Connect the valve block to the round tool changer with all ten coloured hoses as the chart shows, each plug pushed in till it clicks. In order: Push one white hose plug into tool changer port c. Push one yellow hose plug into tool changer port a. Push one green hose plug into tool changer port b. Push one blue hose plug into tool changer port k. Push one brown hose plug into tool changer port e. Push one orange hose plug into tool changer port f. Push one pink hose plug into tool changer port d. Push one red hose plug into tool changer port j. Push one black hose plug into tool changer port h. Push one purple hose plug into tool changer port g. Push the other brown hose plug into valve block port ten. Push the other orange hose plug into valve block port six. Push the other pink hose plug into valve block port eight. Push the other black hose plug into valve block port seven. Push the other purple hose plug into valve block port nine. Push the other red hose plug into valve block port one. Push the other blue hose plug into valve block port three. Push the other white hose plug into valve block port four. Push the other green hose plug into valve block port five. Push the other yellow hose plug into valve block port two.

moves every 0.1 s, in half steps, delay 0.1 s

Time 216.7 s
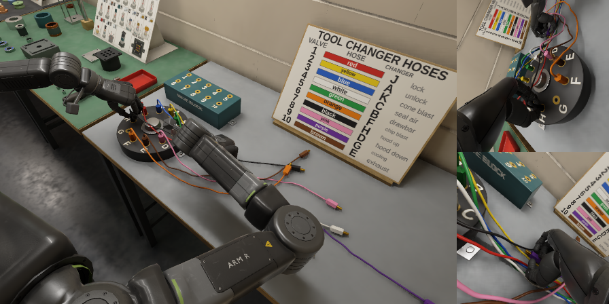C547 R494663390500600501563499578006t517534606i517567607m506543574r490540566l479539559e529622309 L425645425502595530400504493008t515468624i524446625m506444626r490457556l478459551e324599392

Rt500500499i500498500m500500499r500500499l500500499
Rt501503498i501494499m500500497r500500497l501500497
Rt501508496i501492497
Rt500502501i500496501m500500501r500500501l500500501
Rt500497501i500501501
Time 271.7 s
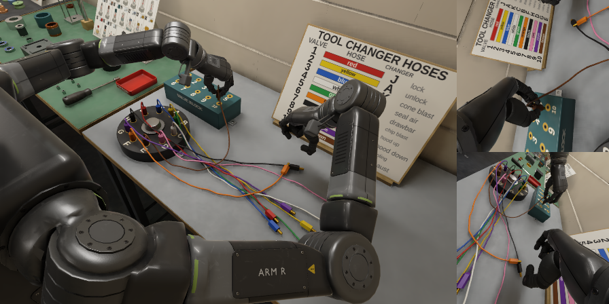C547 R545633380500600501440499580022t517521606i517572608m507544574r490540566l479539560e541608292 L494631437498594534400500493007t515466624i525446625m506443626r490457556l478458551e394599428

Rt500500501i500501502m500500501 Li498506498m500506497
Rt500496507i500507509m499500509
Rt501486516i501519517m498507530
Rt501474516i502524514m499534546
Rt498472509i505521507m500555540
Rt498481501i506510501m502549520
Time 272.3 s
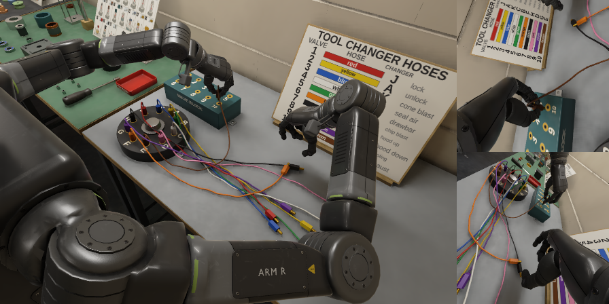C547 R545633380500600501440499580075t517497624i519599625m505574622r490540566l479539560e541608292 L494631437498594534400500493007t515466624i525446626m506443625r490457556l478458551e394599428

Rt498492499i505506500m502532504
Rt499497499i502503499m501514499
hold
Rt500503501i500501500m500500499
Rt500510501i500491501m500493500 L498500501497500499500
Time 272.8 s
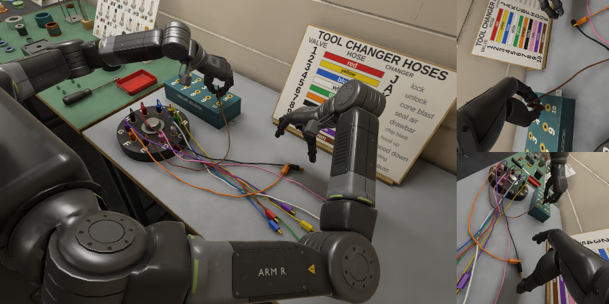C547 R545633380500600501440499580096t515488623i523606624m506606625r490540566l479539560e541608292 L494631437498594534400500493007t515466624i525446626m506443625r490457556l478458551e394599428

Rt500516501i500486501m500488500 L498502501497500497500
Ri500488500m500487500 L496506501493500494500
Rt500511500i500490500m500487501 L494506500490500491500
Rt500512500i500488500m500488500 L494508500490500491500
Rt500515500i500488500m500488500 L496508501493500494500
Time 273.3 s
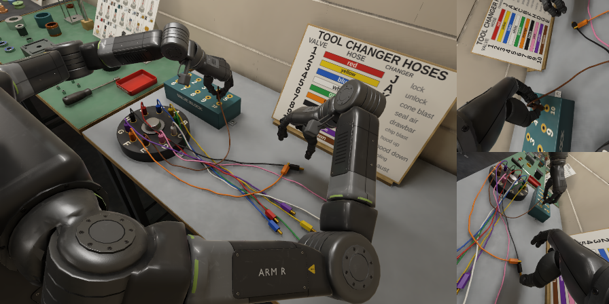C547 R545633380500600501440499580063t515508624i523586626m506587626r490540566l479539560e541608292 L493633438502596528400504493007t515466624i525446626m506443625r490457556l478458551e391602428

Rt500513500i500489500m500488500 L501508502
Rt500510500i500488500m500488500 L501508502
Rt500509500i500488500m500488500 L500508500
Rt500509500i500487500m500488500 L497510499
Rt500509500i500494500m500495500 L497508499
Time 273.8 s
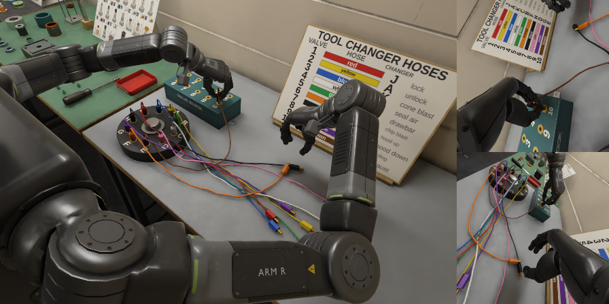C547 R545633379500600501440499580027t515526625i523567626m506568625r490540566l479539560e541608292 L494635438503596527400505493007t515466624i525446626m506443625r490457556l478458551e391603428

Rt500503500i500495500m500495500 Lt501489497m500506497
Rt500503500m500497500 Lt501487496i498507498m500507497
Rt500503499i500496499m500497499r500500499 Lt502485495i498508497m499508496
Rt500502500i500499500m500498500r500501500 Lt502484495
Rr500501500
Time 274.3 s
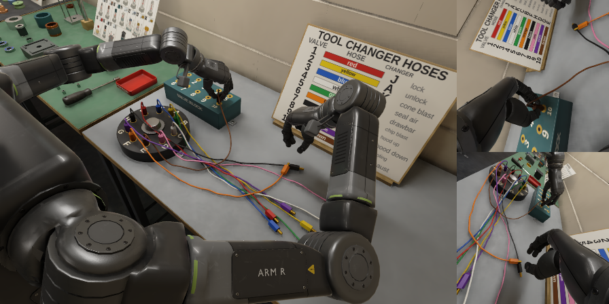C547 R545633379500600501440499580015t515532624i523561625m506562625r490540566l479539560e541608292 L494636438503596527400505493006t515466624i525446626m506443625r490457556l478458551e391603428

Rr500500501
hold
hold
R499506498 L498504501
R499516498r500500499 L496508501
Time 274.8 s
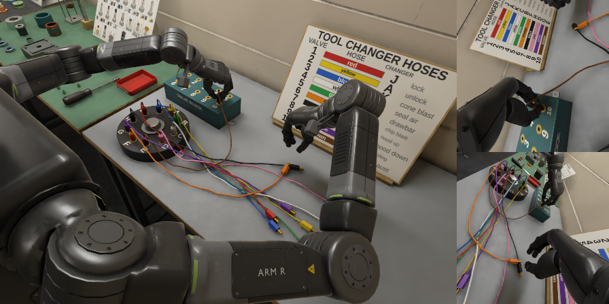C547 R545633379500600501440499580015t515532625i523562626m506562625r490540567l479539560e541608292 L494636438503596527400505493006t516466624i525446625m505443625r490457556l478458551e391603428

R497532499 L496514500
R498544501 L496518500
R498554501 L496522501
R498554501 L496526501
R498540501 L496528501
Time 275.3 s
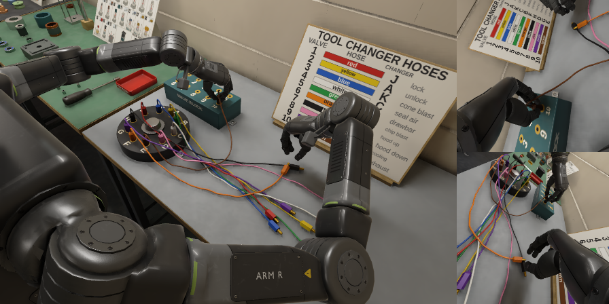C547 R545643379500600501440499580015t515532625i523562626m506562625r490540566l479539560e539613291 L494638438504596527400506493005t515465624i525447625m505443625r490457556l478458551e391604427

R500526500 L496524501
R500510500
hold
L496516501
L496512501
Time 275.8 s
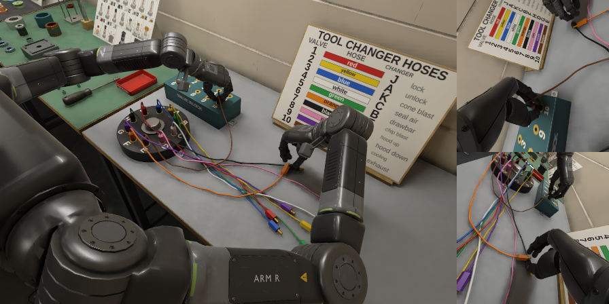C547 R545648379500600501440499580015t515532625i523562626m506562625r490540566l479539560e538615291 L494639438504596527400506493005t515465624i525447625m505443624r490457556l478458551e390605427

L496508501
L496504500
L496504500
hold
R497498499 L496504500
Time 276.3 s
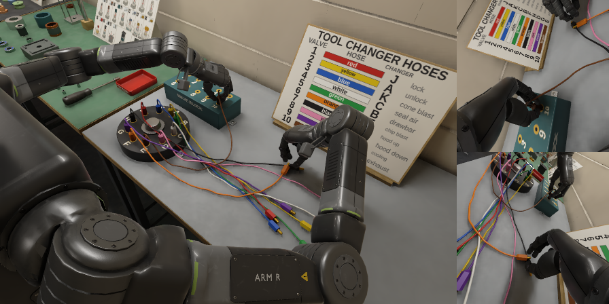C547 R545648379500600501440499580015t515532625i523562626m506562625r490540566l479539560e538614290 L494638438503596527400505493005t515465624i525447625m505443625r490457556l478458551e391605427

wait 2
L496496500
L496492500
L497490499
Lt502488496i497507497m501508496
L497492499t502486495i497508497m501509496
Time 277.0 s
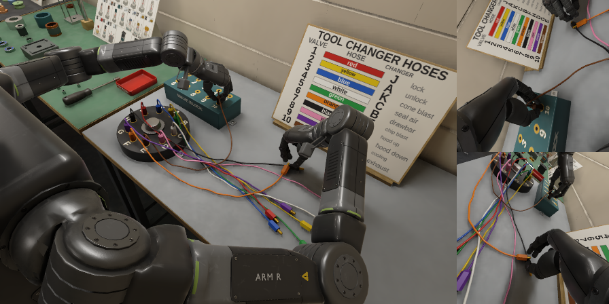C547 R545648380500600501440499580015t515532625i523562626m506562625r490540566l479539560e538615290 L493638438503596527400505493006t516465624i525446625m506443625r490457556l478458551e390604427

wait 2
R497498499500498500500 L497498499t501486495
R496498500500492500500 L497504499
R494500502500484500500 L497504499
R493502503500478500500 Lt501488496i497507497m499508496
R491502506498472501500 Lt501490497i497506498m500507497
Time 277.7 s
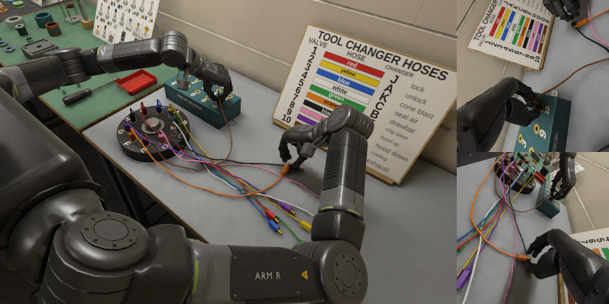C547 R544648380500600501433499574015t515532625i523562626m506562625r490540566l479539560e538614293 L493638438503596527400505493006t516465624i525446625m506443625r490457556l478458551e390604427

R490502506497466499500 Lt501488496i497507497m500508496
R490502506499464498500 Lt502486496i498508497m500509496
R489506504500466500500 Lt502485495
R493514503500474500500
R494528500498482501500
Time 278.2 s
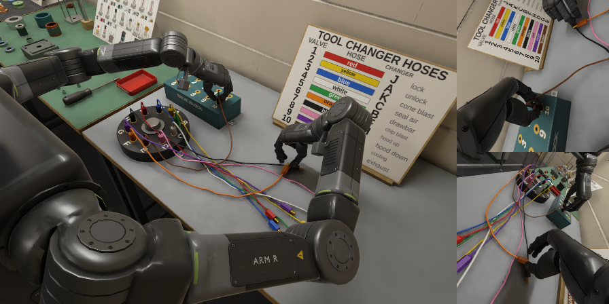C547 R542649381500600500416500555015t515532625i523562626m506562625r490540566l479539560e537612301 L493638438503596527400505493006t515465624i525446625m506443625r490457556l478458551e390604427

R496536500
R497534499
R500528500501500497500
R499520498t500498500i500502500m500502500
R497510499t500492500i500508500m500508500
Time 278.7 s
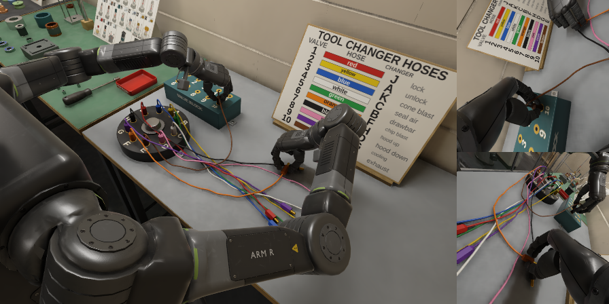C547 R542658381500600500413500550016t515531625i523562626m506562625r490540566l479539560e535615302 L493638438503596527400505493006t515465624i525446625m506443625r490457556l478458551e390604427

R497502499500500500500t500491500i500509500m500510500
Rm500510500
Rt500497500m500508500
hold
hold
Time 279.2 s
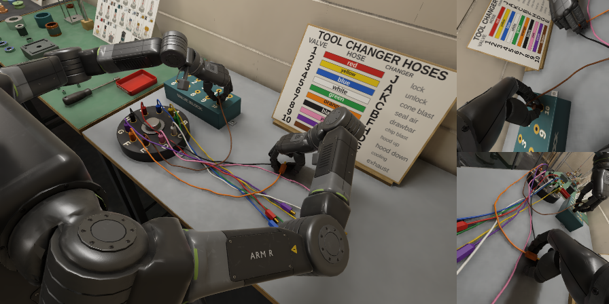C547 R542658381500600500413500550035t515523625i523571626m506574625r490540566l479539560e535615302 L493638438503596527400505493006t515465624i525446625m506443625r490457556l478458551e390604427

R498502501m500501501
R498504501m500499501
hold
R499504498m500499500
Rm500498500
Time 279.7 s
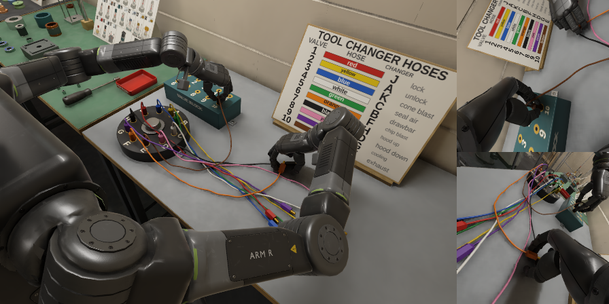C547 R542659381500600500413500549035t515522625i523571626m506573625r490540566l479539560e535615303 L493638438503596527400505493006t515465624i525446625m506443625r490457556l478458551e390604427

Rt500501500
Rm500497500
Ri500500499 Lm500510495
Rt499501499
Rt499501499m500498500
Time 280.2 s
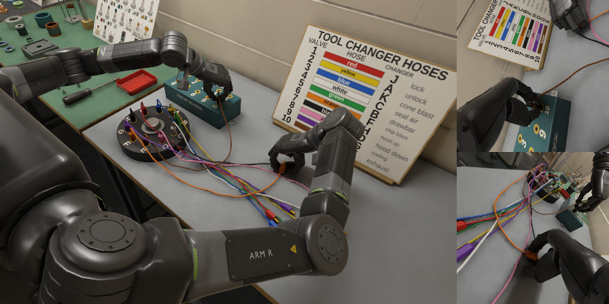C547 R542659381500600500413500550034t515522624i523571625m506571625r490540566l479539560e535615303 L493638438503596527400505493006t515465624i525446625m506443625r490457556l478458551e391605427

hold
Rt500501500i500501501
Rt501504499i500499500m500498499r500500499l500500499
Rt501509499i500497500m500496499r500500497l501500497
Rt501514497i499494499m499493498
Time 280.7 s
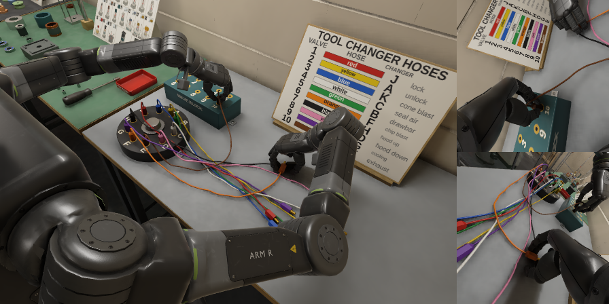C547 R542659381500600500413500549028t515527623i524571625m507569624r490540565l479539558e535615303 L493638438503596527400505493006t516465624i525446625m506443625r490457556l478458551e391605427

Rt501513497i499492498m499493498r500500497l501501497
Rt501510497i499492498m500494498r500500497l501500498
Rt500507498i500494499m500495499l500500498
R499500498r500500497l500500498
Rm500495499l500500498
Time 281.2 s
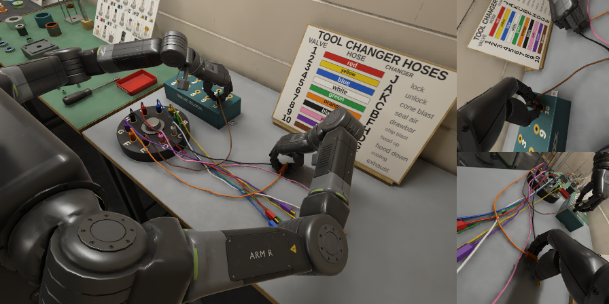C547 R542659381500600500413500550014t516536621i523565624m506564624r490540561l479539555e535615303 L493638438503596527400505493006t516465624i525446625m506443625r490457556l478458551e390604427

Rt501508498i500495499m500494499r500501497l500501498
Ri499494499l500501498
Rr500501498
R499500498t500508498m500494498r500501498l500501499 Lt502489497i498506498m500507497
R499490498t500507498i500495499l500501499 L497500499t500496499i499502499m500502499
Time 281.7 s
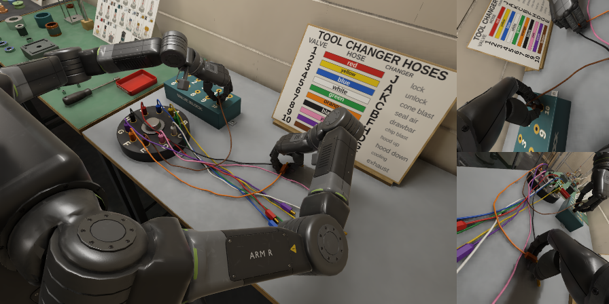C547 R542659381500600500413500550013t516536622i523564624m506563624r490541557l478541552e535615303 L493638438503596527400505493006t516465624i525446626m506443625r490457556l478458551e390604427

R495478498t500506499i500496499m500495499r499501499 Lt500501500i500499500m500499500
R487458501t500505499m500496499r499502499e509484496 Lt500501500i500499500m500499500
R478444504501502502500 Lt500502500i500498500m500498500
R474442510500508511500 Lt500502500i500497500m500498500
R472450516499516520500i500497500 Lt500505500i500492500m500494500r500501501l500501501
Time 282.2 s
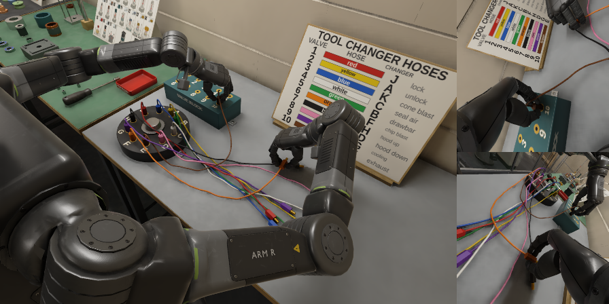C547 R539650382498600500414498551014t516534623i523563624m507563625r490543556l478542551e536613302 L493638438503596527400505493011t515468624i525444625m506440625r490457556l478458551e390604427

R476462520498522527500 Lt500507500i500487500m500491500r500500503l500500503
R480474521499526530500 L500496500t500504500i498486499m500491500r500502506l500501504
R482484520500528532500 L499484498t500502500i499493500m500496500r500501503l501502506
R482484520500528532500 L497470499i499500500m501500500r500503504
R482484520500528532500 L497450497m500502500r500502503l500501502
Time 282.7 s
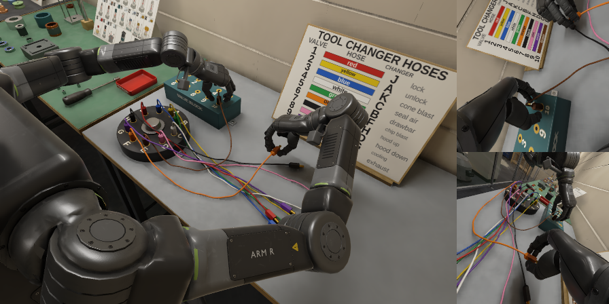C547 R533643388473596502430479568014t516534623i524563625m507563625r490543556l478542551e535615303 L493636438503596527400505493028t515474624i524430625m506431625r490459562l478460557e391604427

R482484520499528530500 L497434499500502500500r500501503l500500502
R482484520499528530500 L496428495500510500500r500500502
R480484521499526530500 L494432491502520499500
R480484521500526532500 L489444489503530501500r500499502
R480484519500526532500 L487454488504536500500l501501501
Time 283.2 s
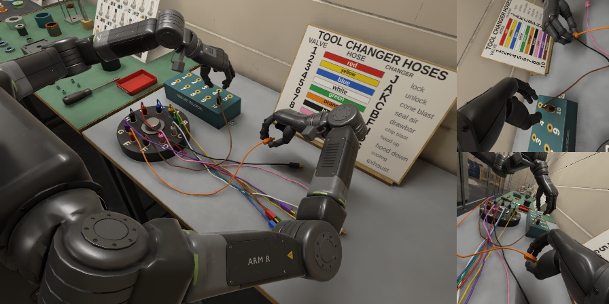C547 R529640393452587509452465581014t516534623i524563625m507563625r490543556l478542551e532620302 L493622437506596527400505502026t515474624i524432625m506433625r490460565l478460559e391597429

R481484518500528532500 L487462488503540501500
R481486518499528530500 L488462487504542499500
R481486518499528530500e488524481 L488464487503542501500
R480486519499528530500e487526479 L487464488504540500500
R480484519500528532500e486528480 L487462488504540500500
